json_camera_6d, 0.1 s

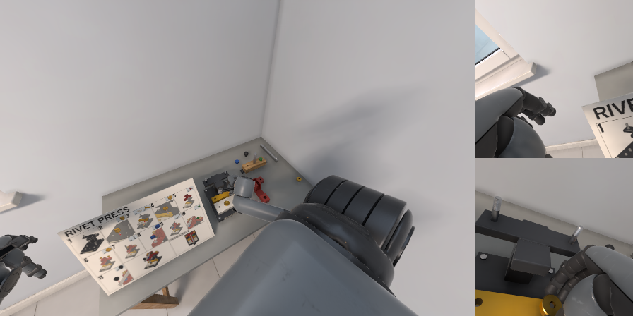R -37 166 812, -19 69 70, -11 -73 68, 24, tips 16 28 124, 25 68 125, 6 69 124, -13 40 66. L -545 266 421, 1 68 74, 82 42 -39, 96, tips 17 13 122, 29 -106 123, 6 -107 125, -18 -107 121. Base. Head -44 47. Camera 1546, 0 -69 -73
{"right": {"position": [-0.037, 0.166, 0.812], "rotation": [-0.976, -0.050, -0.212, -0.110, -0.726, 0.679], "gripper": 0.024, "thumb": [0.016, 0.028, 0.124], "index": [0.025, 0.068, 0.125], "middle": [0.006, 0.069, 0.124], "ring": [-0.013, 0.040, 0.066]}, "left": {"position": [-0.545, 0.266, 0.421], "rotation": [0.576, -0.605, 0.550, 0.818, 0.420, -0.394], "gripper": 0.096, "thumb": [0.017, 0.013, 0.122], "index": [0.029, -0.106, 0.123], "middle": [0.006, -0.107, 0.125], "ring": [-0.018, -0.107, 0.121]}, "base": [0.000, 0.000, 0.000], "head": [-0.774, 0.814]}

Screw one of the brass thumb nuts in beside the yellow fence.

{"right": {"position": [-0.038, 0.166, 0.812], "rotation": [-0.968, -0.249, -0.024, 0.168, -0.720, 0.673], "gripper": 0.005, "thumb": [0.019, 0.050, 0.117], "index": [0.024, 0.058, 0.122], "middle": [0.006, 0.059, 0.121], "ring": [-0.013, 0.040, 0.064]}, "left": {"position": [-0.545, 0.266, 0.421], "rotation": [0.576, -0.605, 0.550, 0.818, 0.420, -0.393], "gripper": 0.096, "thumb": [0.017, 0.013, 0.122], "index": [0.029, -0.106, 0.123], "middle": [0.006, -0.107, 0.125], "ring": [-0.018, -0.107, 0.121]}, "base": [0.000, 0.000, 0.000], "head": [-0.774, 0.814]}
